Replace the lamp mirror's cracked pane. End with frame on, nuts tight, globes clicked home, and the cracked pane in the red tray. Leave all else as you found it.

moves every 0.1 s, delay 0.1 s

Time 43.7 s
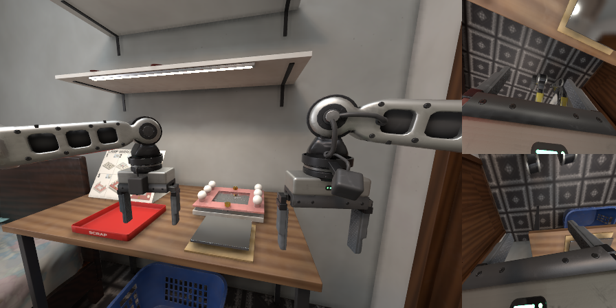C509 R543548311500600500400500506110e604504275 L457552337500600500600500494110e408508285 E504509

hold
E501510
E503536
E505567
E506589
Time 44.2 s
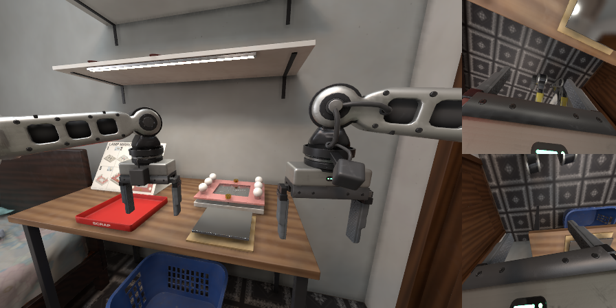C513 R544546311500600500400500507110e604502274 L458551338500600500600500493110e409507286 E504513

E506591
E505571
hold
hold
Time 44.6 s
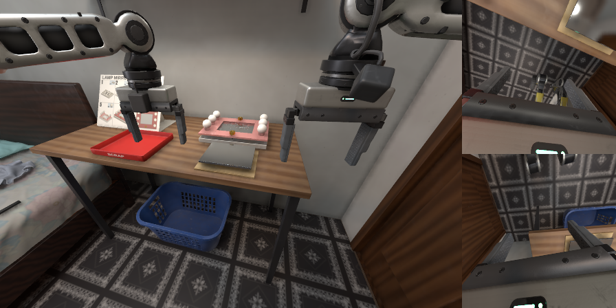C533 R546538312500600500400500509110e606495274 L460543341500600500600500491110e410499290 E506533

hold
hold
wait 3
B500500503
B501500510
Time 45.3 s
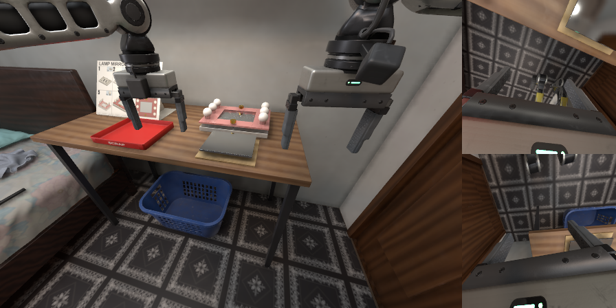C536 R546538312500600500400500509110e606494274 L461542341500600500600500490110e410498291 E506536

B502500521
L499500500 B503500533
R499500500 B504500544
B505500553
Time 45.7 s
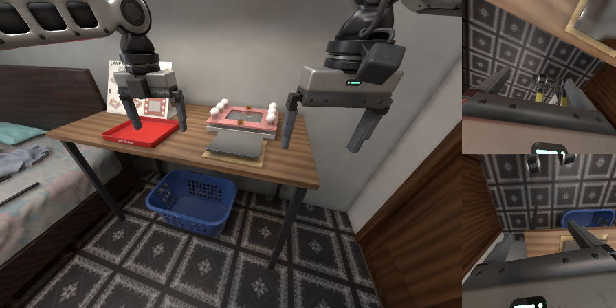C536 R546538312500600500400500509110e606494274 L460542341500600500600500491110e410498291 E506536

B505500561
L499500500 B506501568
R499500500 B506501574
R499500501 B507501577
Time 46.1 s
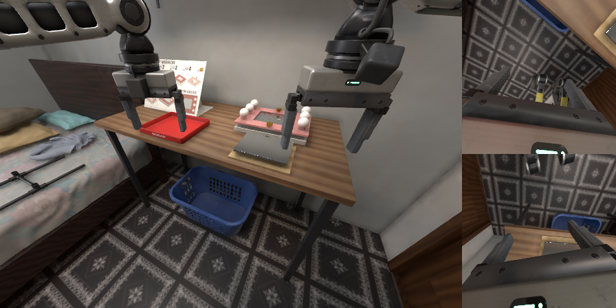C536 R546538312500600500400500509110e605494274 L460542341500600500600500491110e410498291 E506536

B507500579
B507500579
B506500578
B506501575
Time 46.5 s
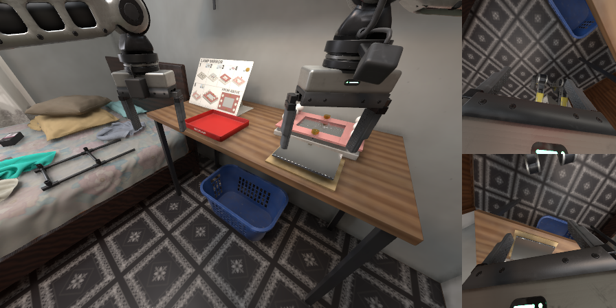C536 R545538313500600500400500509110e605494274 L460542341500600500600500491110e410498290 E506536

B506501570
B506500563
B505500556
B504500547
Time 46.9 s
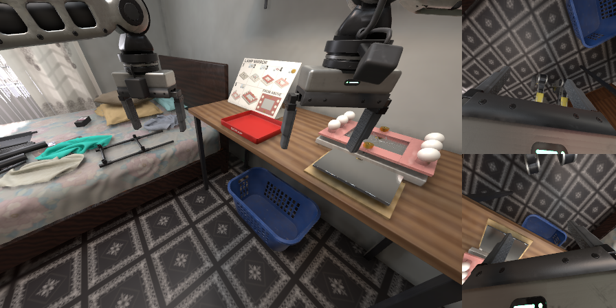C536 R545538313500600500400500509110e605494274 L460542341500600500600500490110e410498290 E506536

B503500537
R501500499 L501500500 B502500525
B501500514
L502500500 B503500505
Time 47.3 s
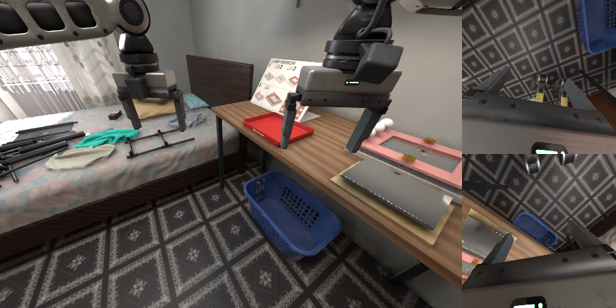C536 R546538312500600500400500509110e606494274 L460542341500600500600500490110e410498291 E506536

R501500500 B511500500
B523500499
B535500500
B546500500
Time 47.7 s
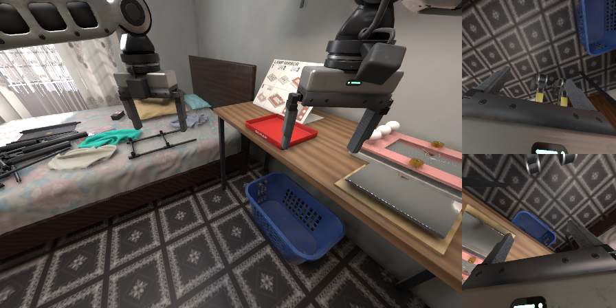C535 R546538312500600500400500509110e606494274 L461542341500600500600500490110e410498291 E506535

B555500500
B561500500
B564500500
B564500500
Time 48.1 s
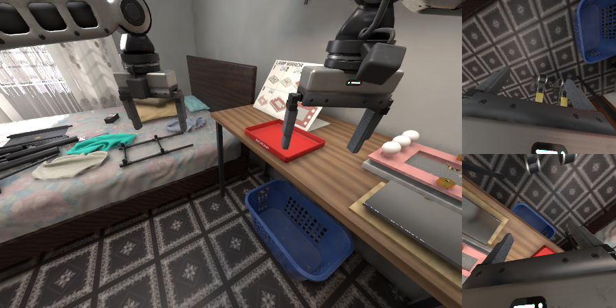C536 R546538312500600500400500509110e606494274 L461542341500600500600500490110e410498291 E506535

B562500500
B557500500
B550500500
B541500500
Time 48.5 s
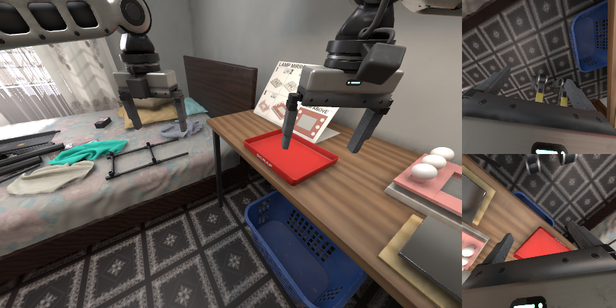C536 R546538312500600500400500509110e606494273 L461542341500600500600500490110e410498291 E506536

B530500499
B517500499
hold
hold
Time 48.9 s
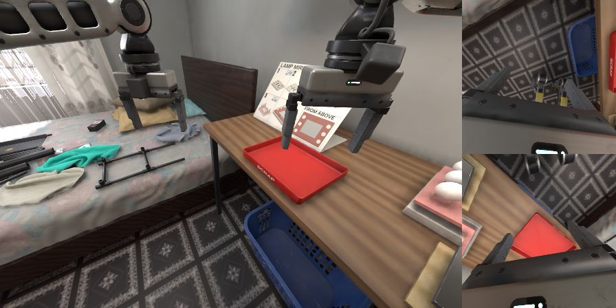C536 R546538312500600500400500509110e606494273 L461543341500600500600500490110e410498290 E506536

B500500501
B503500500
B505500500
B505500500
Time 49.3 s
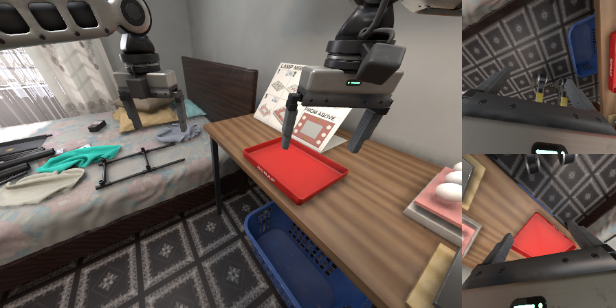C536 R546538312500600500400500509110e606494274 L461542341500600500600500490110e410498291 E506535

B505500500
B506500500
B507500500
B508500500
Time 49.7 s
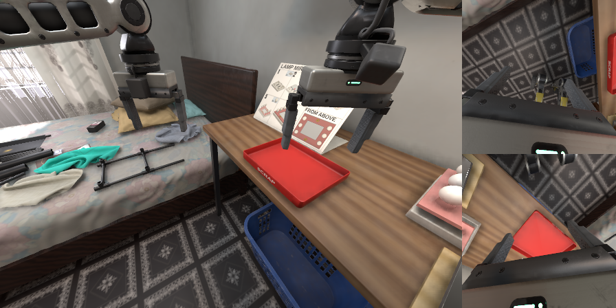C536 R546538312500600500400500509110e606494274 L461542341500600500600500490110e410498291 E506535

B509500500
B509500500
B509500500
B510500500
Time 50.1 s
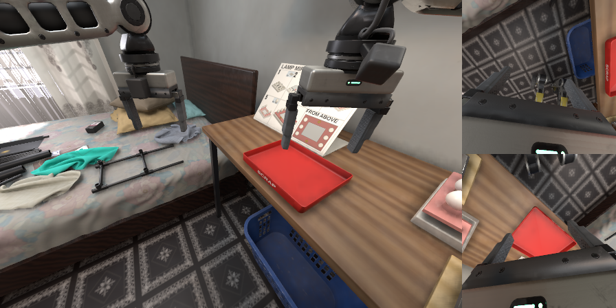C536 R546538312500600500400500509110e606494274 L461542341500600500600500490110e410498291 E506536

B510500500
B511500500
B511500500
B511500500
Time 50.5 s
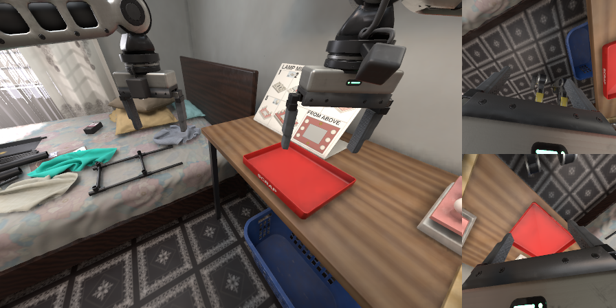C536 R546538312500600500400500509110e606494274 L461542341500600500600500490110e410498291 E506536

B511500500
B511500500
B510500500
B510500500
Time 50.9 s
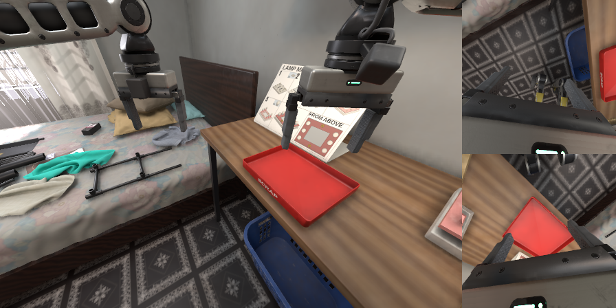C536 R546538312500600500400500509110e606494274 L461542341500600500600500490110e410498291 E506535

B510500500
B510500500
B510500500
B509500500
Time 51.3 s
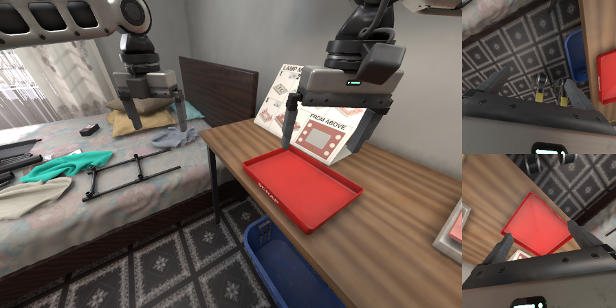C536 R546538312500600500400500509110e606494274 L461542341500600500600500490110e410498291 E506536

B508500500
B508500500
B507500500
B506500500
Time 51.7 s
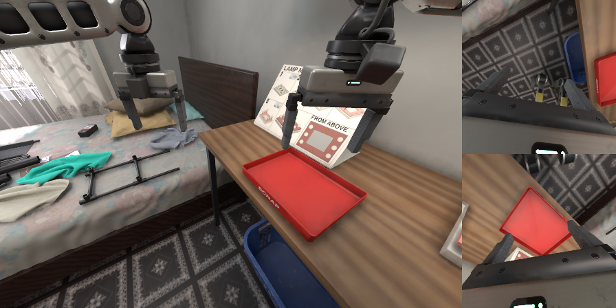C536 R546538312500600500400500509110e606494274 L461542341500600500600500490110e410498291 E506535

B505500500
B505500500
B504500500
B503500500
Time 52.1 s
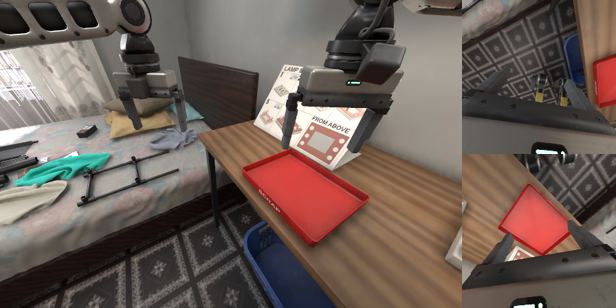C536 R546538312500600500400500509110e606494274 L461542341500600500600500490110e410498291 E506536

hold
hold
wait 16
R500499500 L500499500
R500494500e500494500 L500494500e500494500
